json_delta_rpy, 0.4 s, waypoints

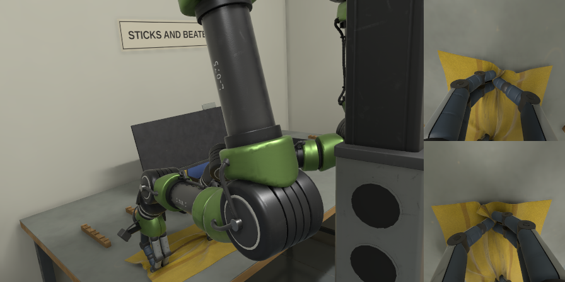R 370 -5 817, 0 0 -100, -100 0 0, 0, tips 0 -9 145, 12 4 147, -12 3 146. L 371 183 817, 1 0 -100, 100 0 1, 0, tips 0 7 145, 12 -6 146, -12 -5 146. Base. Camera -285 559 1295, 72 -65 -24, -68 -72 -8

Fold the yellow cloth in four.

{"right": {"position": {"x": -1.4, "y": -1.1, "z": 6.9}, "rotation": {"roll": -0.2, "pitch": 0.1, "yaw": 0.0}, "thumb": {"thumb_x": 0.0, "thumb_y": 28.2, "thumb_z": -17.2}, "index": {"index_x": 0.0, "index_y": -22.7, "index_z": -12.7}, "middle": {"middle_x": 0.0, "middle_y": -21.4, "middle_z": -12.2}}, "left": {"position": {"x": -2.5, "y": 0.9, "z": 7.7}, "rotation": {"roll": 0.1, "pitch": 0.2, "yaw": 0.0}, "thumb": {"thumb_x": 0.0, "thumb_y": -27.9, "thumb_z": -17.9}, "index": {"index_x": 0.0, "index_y": 20.4, "index_z": -11.6}, "middle": {"middle_x": 0.0, "middle_y": 22.9, "middle_z": -12.9}}, "base": {"forward": 0.1, "left": -0.1, "turn_left": 0.0}}
